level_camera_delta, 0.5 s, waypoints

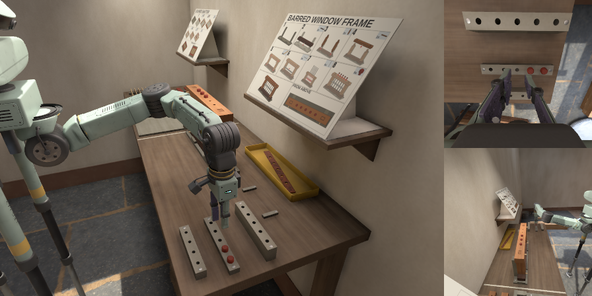R -1 518 555, 1 100 1, 38 0 -92, 26. Base. Camera 622, 0 48 88, 100 0 0

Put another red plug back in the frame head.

R507549465499500501500 B500500500
